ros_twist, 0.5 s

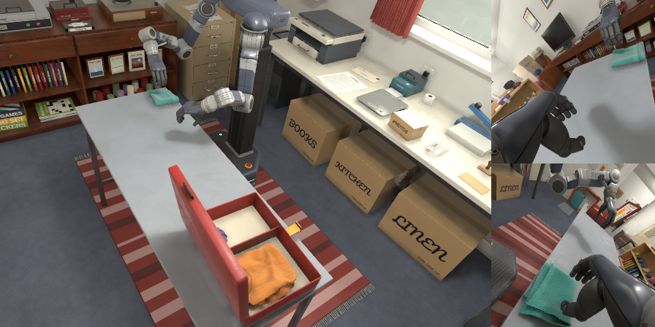R 417 -83 105, 0 5 -100, 3 100 5, 49, tips 15 15 124, 21 78 125, 4 79 125, -13 79 121, -28 81 109. L 465 323 137, 14 -16 -98, -65 73 -21, 45, tips 15 -17 124, 21 -77 125, 4 -77 125, -13 -77 122, -27 -79 109. Base. Camera 1088 1464 1120, -49 -55 -68, -82 56 13

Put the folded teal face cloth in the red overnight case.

right_twist: {linear: {x: -0.005, y: 0.087, z: -0.042}, angular: {x: -0.56, y: 0.01, z: 0.03}}
right_gripper: {position: 0.049}
right_thumb: {thumb_x: 0.000, thumb_y: 0.000, thumb_z: 0.000}
right_index: {index_x: 0.000, index_y: 0.000, index_z: 0.000}
right_middle: {middle_x: 0.000, middle_y: 0.000, middle_z: 0.000}
right_ring: {ring_x: 0.000, ring_y: 0.000, ring_z: 0.000}
right_little: {little_x: 0.000, little_y: 0.000, little_z: 0.000}
left_twist: {linear: {x: 0.000, y: 0.001, z: 0.000}, angular: {x: 0.00, y: 0.00, z: 0.00}}
left_gripper: {position: 0.045}
left_thumb: {thumb_x: 0.000, thumb_y: 0.000, thumb_z: 0.000}
left_index: {index_x: 0.000, index_y: 0.000, index_z: 0.000}
left_middle: {middle_x: 0.000, middle_y: 0.000, middle_z: 0.000}
left_ring: {ring_x: 0.000, ring_y: 0.000, ring_z: 0.000}
left_little: {little_x: 0.000, little_y: 0.000, little_z: 0.000}
cmd_vel: {linear: {x: 0.000, y: 0.000}, angular: {z: 0.000}}
